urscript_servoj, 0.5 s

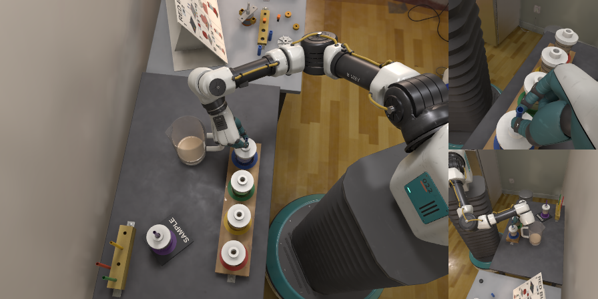R joints 4 56 97 103 -103 -47, 294 -361 172, -48 15 -86, 31 95 0, 0, tips 15 39 124, 16 58 125, 7 45 63, -10 43 56, -22 42 51. Torso joints 444. Base. Camera 509 39 1275, -12 -33 -93, -94 35 0
servoj([0.0726, 0.9749, 1.6964, 1.7980, -1.7928, -0.8142])
rq_move(255)
set_thumb([0.015, 0.039, 0.124])
set_index([0.016, 0.058, 0.125])
set_middle([0.007, 0.045, 0.063])
set_ring([-0.010, 0.043, 0.056])
set_little([-0.022, 0.042, 0.051])
set_torso([0.444])
set_base([0.000, 0.000, 0.0000])

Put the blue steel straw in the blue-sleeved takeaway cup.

servoj([0.0744, 0.9724, 1.6963, 1.7935, -1.7933, -0.8156])
rq_move(221)
set_thumb([0.015, 0.026, 0.124])
set_index([0.015, 0.066, 0.125])
set_middle([0.007, 0.042, 0.068])
set_ring([-0.010, 0.042, 0.059])
set_little([-0.022, 0.041, 0.054])
